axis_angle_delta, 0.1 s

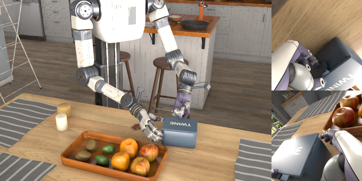R 617 -80 825, 63 68 -38, 73 -68 0, 96, tips 15 -26 115, 21 119 116, 4 120 117, -13 120 113, -28 115 94. L 621 8 843, 59 -77 -24, 15 -19 97, 12, tips 15 -26 124, 15 -62 125, 6 -44 72, -10 -40 63, -21 -39 57. Base. Camera 1565 -804 1535, -78 47 -40, 52 86 0

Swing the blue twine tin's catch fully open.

right position: 0.0 0.0 0.0; rotation: -0.38 0.66 -0.65 0.2; thumb: 0.0 0.0 0.0; index: 0.0 0.0 0.0; middle: 0.0 0.0 0.0; ring: 0.0 0.0 0.0; little: -0.1 0.2 -0.2
left position: 0.0 0.0 0.0; rotation: 0.71 0.70 0.00 4.0; gripper: 0.0; thumb: 0.3 -3.2 -1.2; index: 0.6 3.1 -1.5; middle: 0.0 0.0 -0.3; ring: 0.0 0.0 -0.2; little: 0.1 0.0 -0.2
base: 0.0 0.0 0.0
